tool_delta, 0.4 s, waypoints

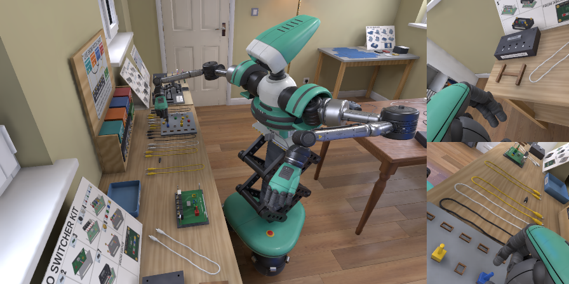R -275 735 1405, 12 99 2, 17 0 -99, 12, tips 15 28 125, 15 67 126, 6 43 74, -10 40 66, -21 39 60. L 196 603 587, -1 100 0, 61 1 80, 22, tips 15 -28 124, 24 -65 125, 7 -65 125, -10 -40 66, -21 -39 59. Base. Camera 805, 0 54 84, 100 -1 0

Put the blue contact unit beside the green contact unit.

R495500537500500499502t500498500i500501500m500500500r500500500l500500500 L500500500500500500499t500500500i500501500l500500500 B500500500
